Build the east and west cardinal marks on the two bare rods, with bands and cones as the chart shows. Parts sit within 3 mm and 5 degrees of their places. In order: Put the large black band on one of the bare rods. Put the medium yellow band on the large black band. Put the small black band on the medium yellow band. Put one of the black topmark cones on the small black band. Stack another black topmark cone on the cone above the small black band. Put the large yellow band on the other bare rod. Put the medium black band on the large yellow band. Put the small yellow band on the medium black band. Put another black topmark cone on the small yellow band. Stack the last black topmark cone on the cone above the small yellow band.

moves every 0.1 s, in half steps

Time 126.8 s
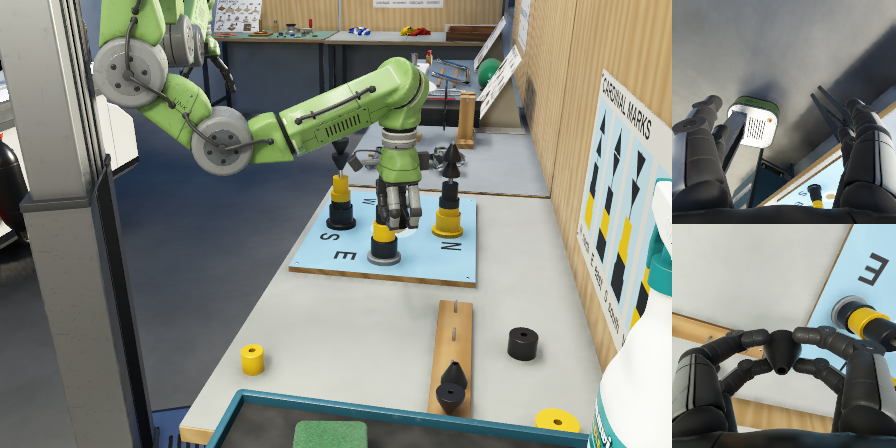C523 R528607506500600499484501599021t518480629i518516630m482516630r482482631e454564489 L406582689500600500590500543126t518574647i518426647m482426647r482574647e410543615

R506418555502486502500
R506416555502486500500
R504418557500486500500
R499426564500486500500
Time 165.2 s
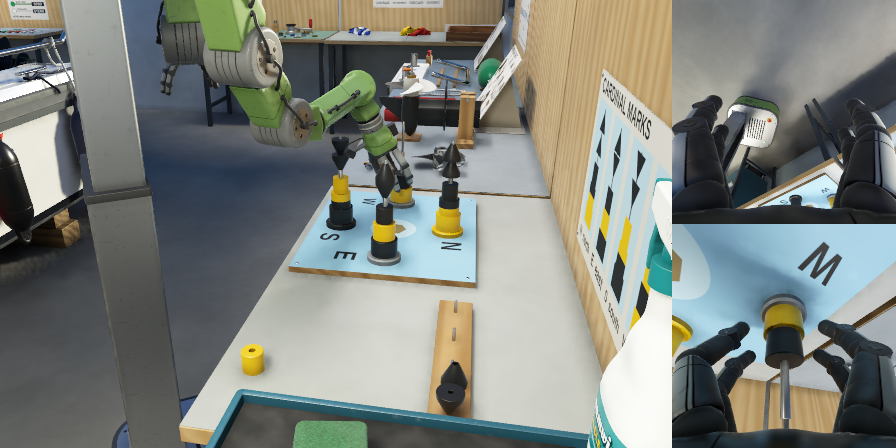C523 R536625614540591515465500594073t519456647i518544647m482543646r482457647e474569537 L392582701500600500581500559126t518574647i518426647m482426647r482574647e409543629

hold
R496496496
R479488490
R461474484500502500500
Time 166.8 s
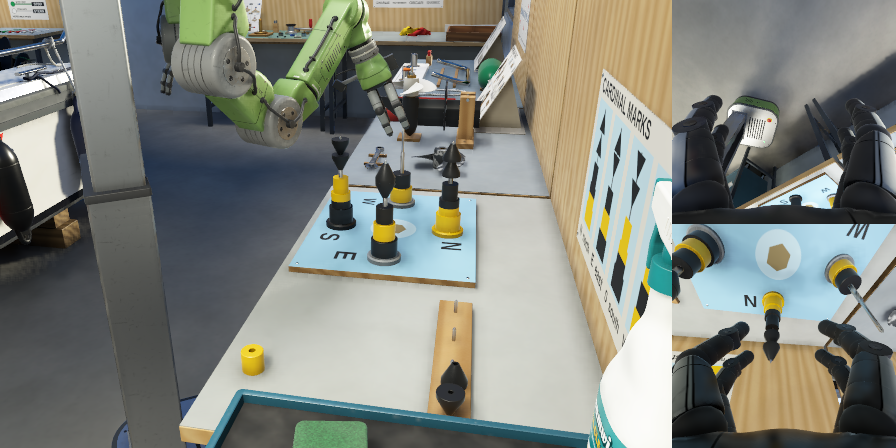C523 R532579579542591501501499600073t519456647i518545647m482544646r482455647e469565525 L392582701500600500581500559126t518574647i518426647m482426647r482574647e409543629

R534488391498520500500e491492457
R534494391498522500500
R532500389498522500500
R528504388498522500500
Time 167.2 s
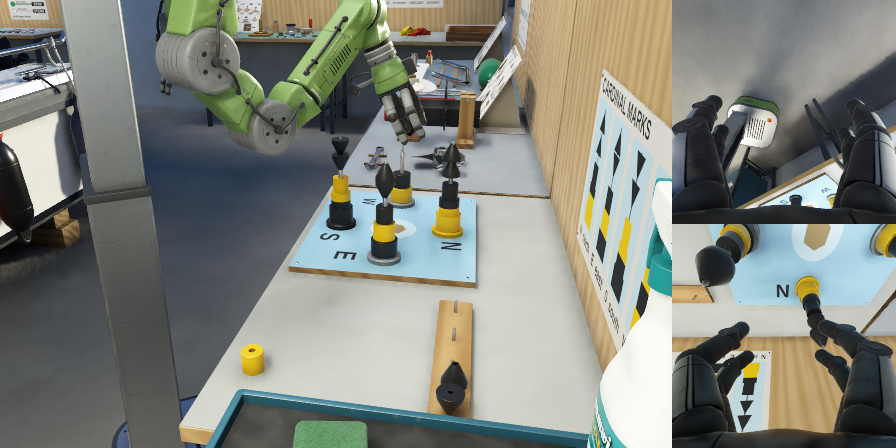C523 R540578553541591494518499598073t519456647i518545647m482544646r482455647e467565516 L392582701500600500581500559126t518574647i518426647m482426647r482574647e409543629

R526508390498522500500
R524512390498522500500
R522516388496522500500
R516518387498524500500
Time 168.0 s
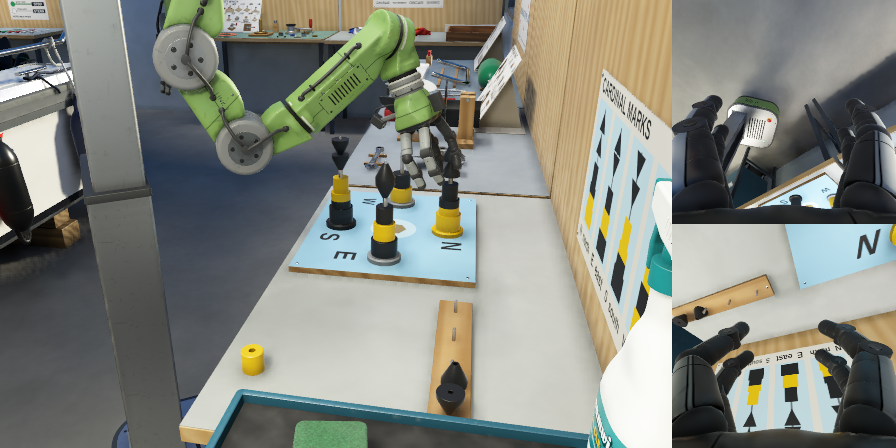C523 R546585509537591481548499588073t519456647i518545647m482544646r482455647e460570506 L392582701500600500581500559126t518574647i518426647m482426647r482574647e409543630

R490534390498530500500
R483538394498530500500
R475540397498532500500
R469542398498534500500
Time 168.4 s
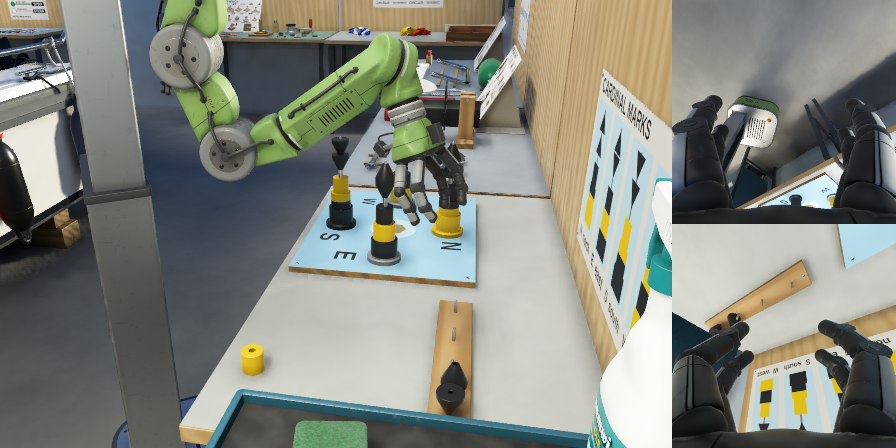C523 R542594484531591472569499573073t519456647i518545647m482544646r482455647e455572505 L392582701500600500581500559126t518574647i518426647m482426647r482574647e409543630

R460544401498534500500
R454544407498536500500
R443544415498536500500
R434546423498536500500
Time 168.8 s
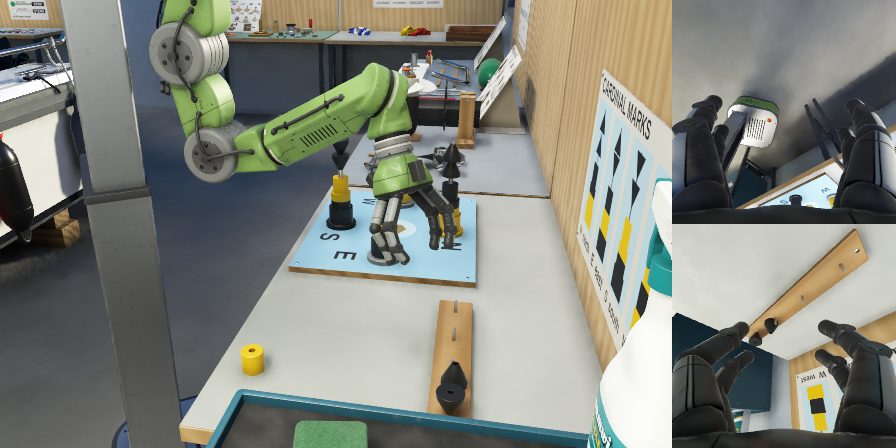C523 R531604465523591465585499553073t519456647i518545647m482544646r482455647e449574507 L392582701500600500581500559126t518574647i518426647m482426647r482574647e409543630

R423546431498536500500
R414542443498536500500
R404540456498536500500
R399538467498534502500
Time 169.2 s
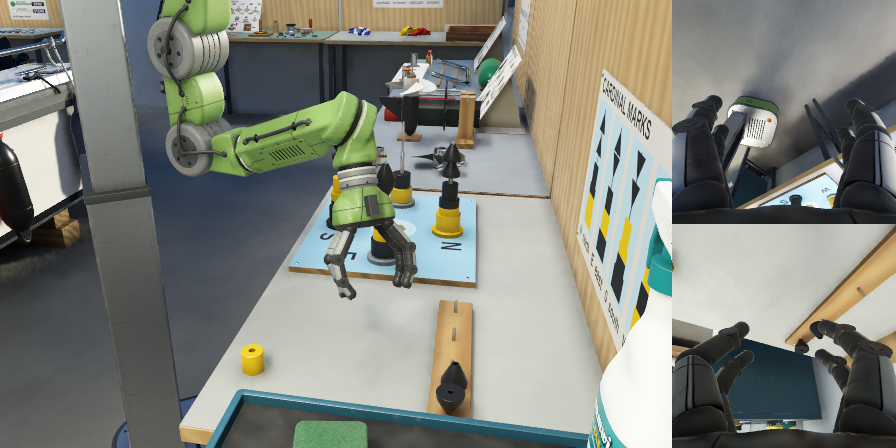C523 R512613454513591460595499530073t519456647i518545647m482544646r482455647e440573514 L392582701500600500581500559126t518574647i518426647m482426647r482574647e409543629

R396534479500532502500
R393532487500532502500
R394532497498532500500
R393530505498530500500
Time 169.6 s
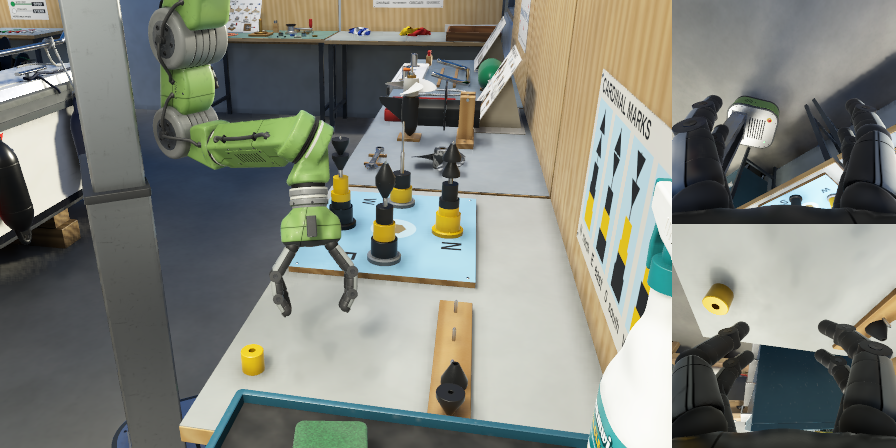C523 R489619452504591458600499507073t519456647i518545647m482544646r482455647e431569527 L391582701500600500581500559126t518574647i518426647m482426647r482574647e409543629

R396528513500528502500
R402526518500526502500
R422520516498522502500
R446514512498516502500
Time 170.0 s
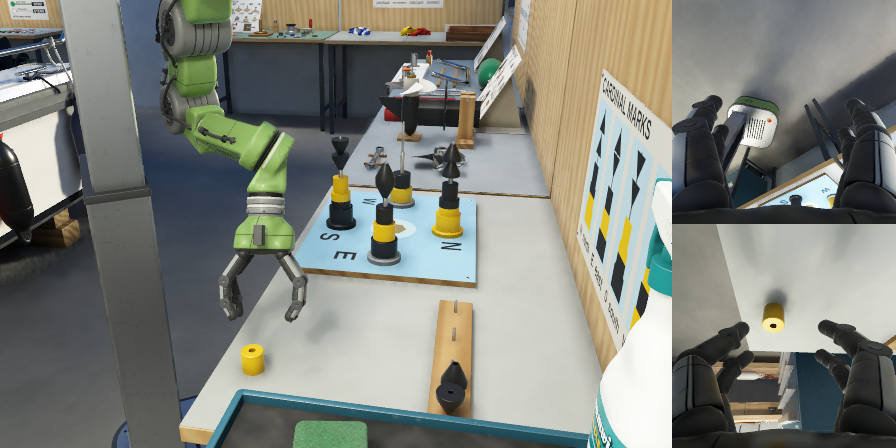C523 R470624455496591458600499490073t519456647i518545647m482544646r482455647e429563544 L391582701500600500581500559126t518574647i518426647m482426647r482574647e409543629

R473508505500508502500
hold
R498502498500502500500
hold
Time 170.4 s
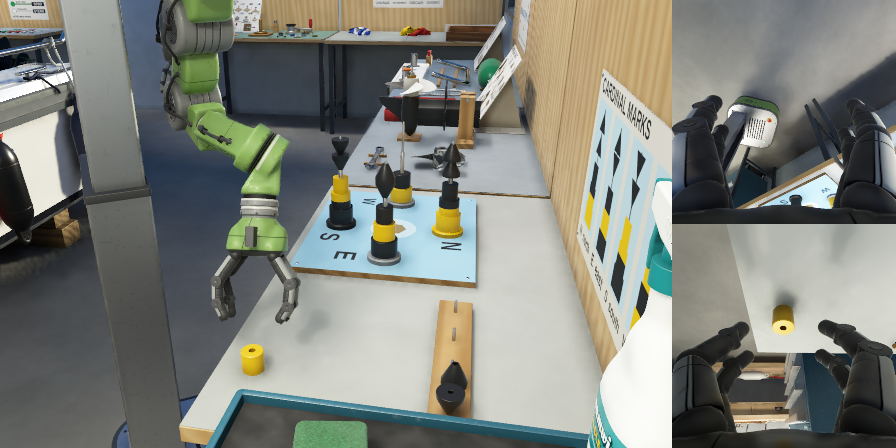C523 R468625456495591458599500488073t519456647i518545647m482544646r482455647e430561546 L392582701500600500581500559126t518574647i518426647m482426647r482574647e409543629

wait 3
R500502498
hold
R500502498
hold
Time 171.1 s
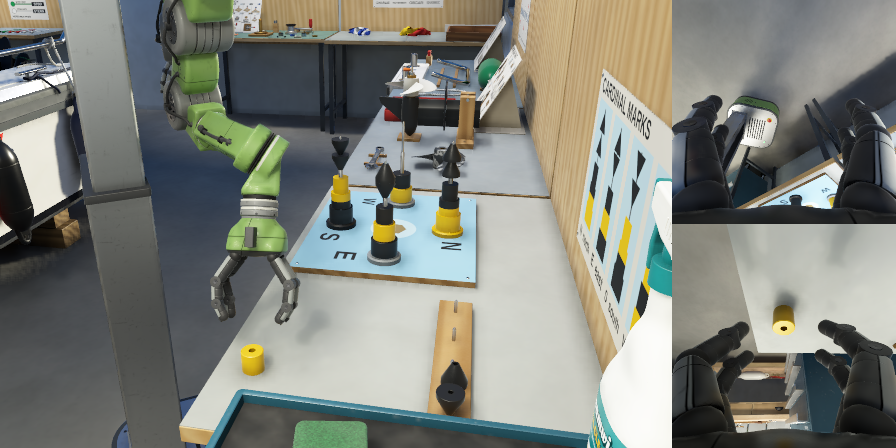C523 R468625456495590458599500487073t519456647i518545647m482544646r482455647e430561547 L391582701500600500581500559126t518574647i518426647m482426647r482574647e409543629

hold
R499518490t500503500i500497500m500497500r500503500
R498538480t500505500i500495500m500495500r500505500
R498554482t500505500m500495500
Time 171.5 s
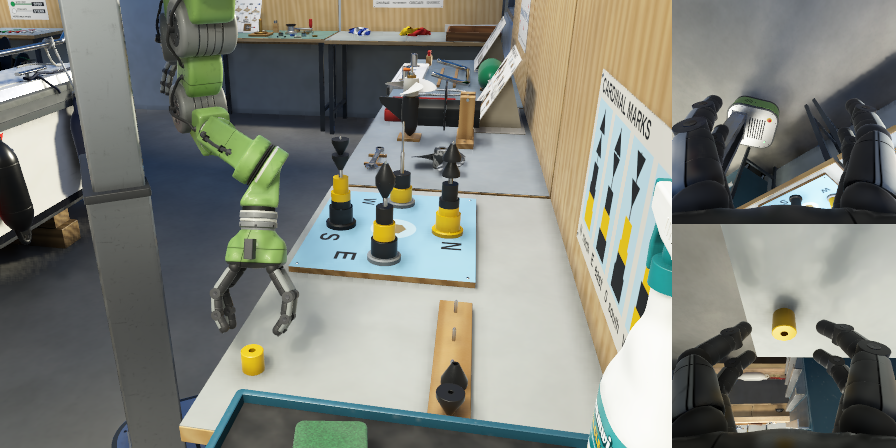C523 R467629454495591458599500487068t519458647i518542647m482542646r482457647e433563546 L391582701500600500581500559126t518574647i518426647m482426647r482574647e409543629

R501560490t500505500i500495500m500495500r500505500
R500552496t500505500i500495500m500495500r500505500
R500536500i500495500m500495500r500505500
R500518500t500512498i500482497m500482497r500518497
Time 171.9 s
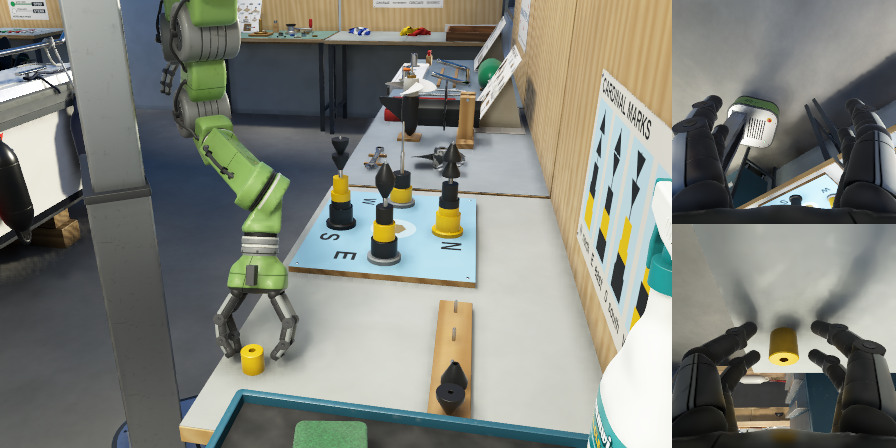C523 R467640453495591458599500487055t519465647i518536647m482535646r482464647e434565544 L391582701500600500581500559126t518574647i518426647m482426647r482574647e409543629

Rt500501500i500499500m500499500r500501500
Rt500498500
hold
hold
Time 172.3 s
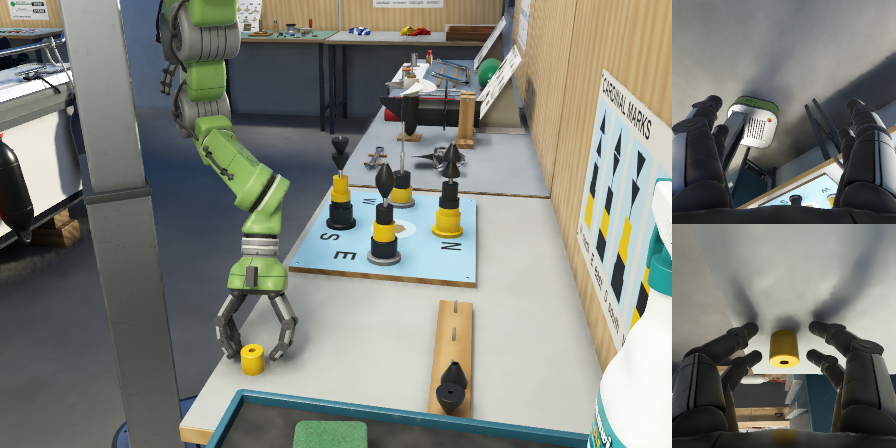C523 R467640453495590458599500487054t519465646i518535647m482535646r482465647e434565544 L391582701500600500581500559126t518574647i518426647m482426647r482574647e409543629

Rt500506500i500493500m500493500r500507500
Rt500512500i500488500m500488500r500512500
Rt500512500i500488500m500488500r500512500
Rt500503499i500494499m500495499r500505499
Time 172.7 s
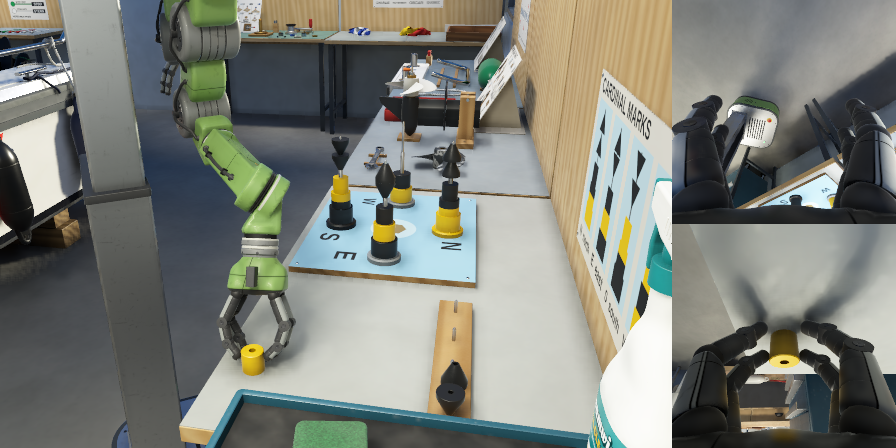C523 R467640453495590458599500487032t519477646i518524647m482525647r482475647e434565544 L391582701500600500581500559126t518574647i518426647m482426647r482574647e409543629

R500502498t500512496i500482494m500482494r500518494
Rt500520492i500470487m500469487r500531487
Rt500525489i500465482m500462481r500539481
Rt500514494i500480490m500466484r500535483
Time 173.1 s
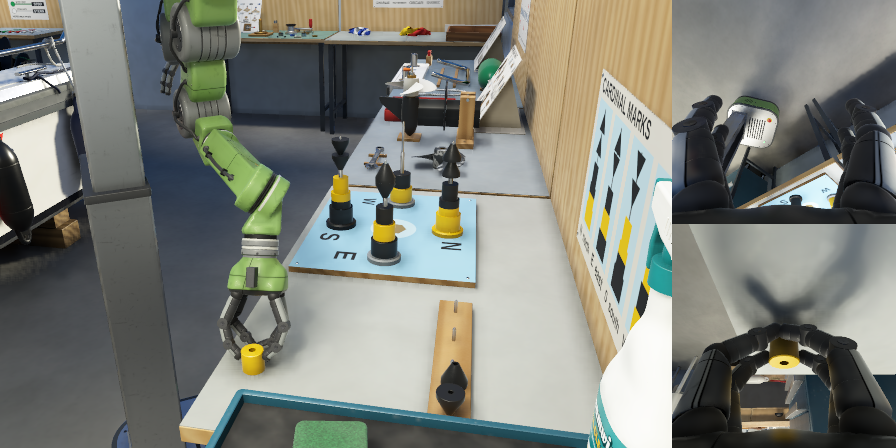C523 R467641453495591458599500487000t519491641i518502638m482522645r482477646e434565544 L391582701500600500581500559126t518574647i518426647m482426647r482574647e409543629

R500492498t500487506i500519508m500499501r500502501
R500480498502498500500m500499502r500502501
R512476497502492500500r500503501
R533482495500488500500m500496500
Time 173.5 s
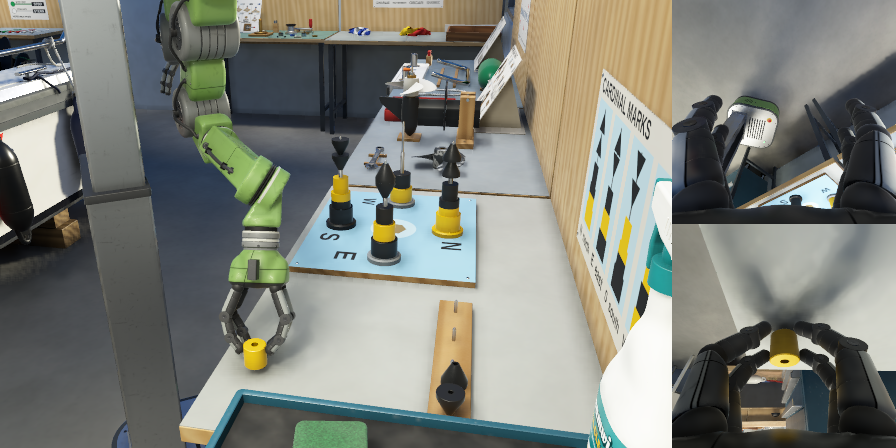C523 R468637453496591458599500490023t519480646i518518646m482524648r482476647e434564544 L391582701500600500581500559126t518574647i518426647m482426647r482574647e409543629

R549486491500484500500r500505499
R557490492500484500500m500494499r500506499
R547494495500488500500
R525498497m500493498r500507498
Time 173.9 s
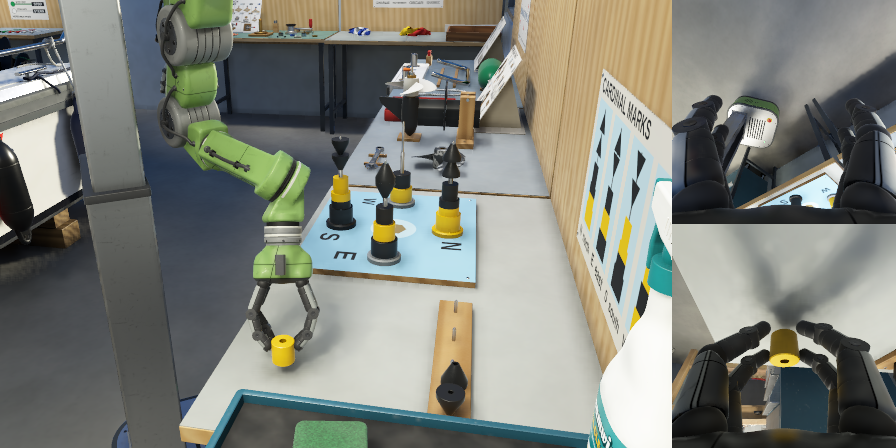C523 R479635452500590457600500501026t519479647i518521646m482524648r482476648e430567536 L391582701500600500581500559126t518574647i518426647m482426647r482574647e409543629

hold
Rm500492498r500508498
Rm500492498r500508497
R518496498500496500500r500509497
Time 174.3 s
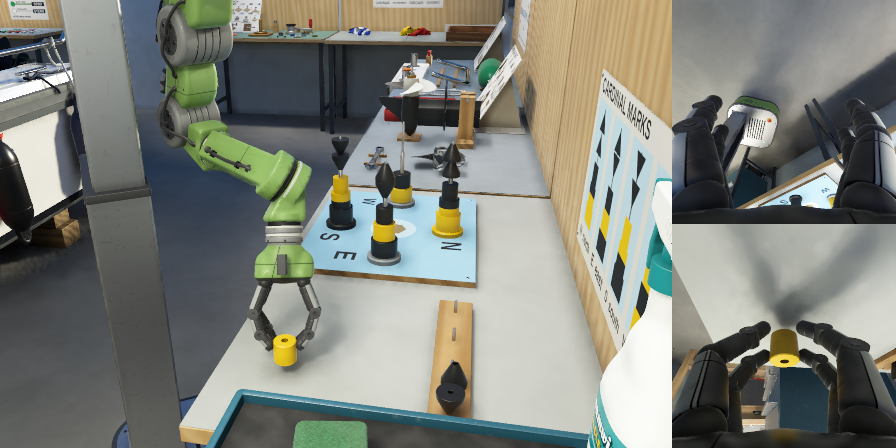C523 R480635452501591458600500501026t519479647i518521646m482524648r482477647e430567536 L391582701500600500581500559126t518574647i518426647m482426647r482574647e409543629

R551492497500488500500m500491497
R581488497500480500500r500509497
R597486500502476500500m500490497r500510497
R604482509502476500500m500490497
